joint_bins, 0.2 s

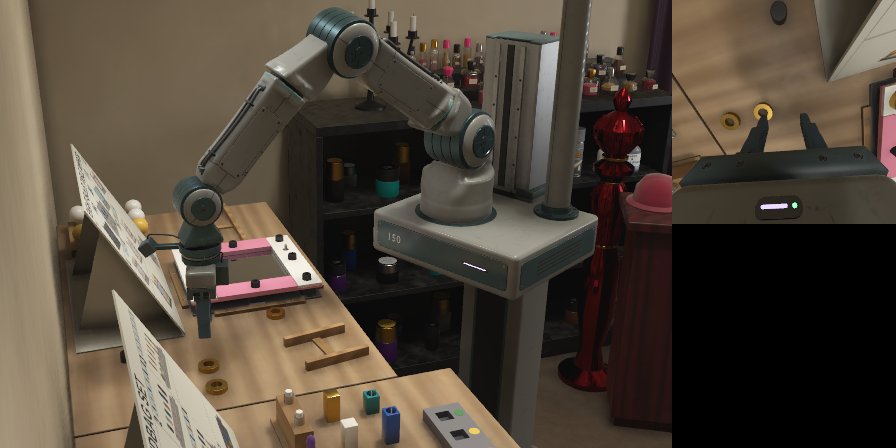R joints 2 50 -13 90 15 42 17, 621 -105 67, 0 0 -100, -62 -78 0, 45. Torso joints 559. Base. Camera 1373 959 760, -66 -65 -37, -70 71 0

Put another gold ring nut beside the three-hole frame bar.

130 134 144 117 108 130 81 105 128 128 128 128
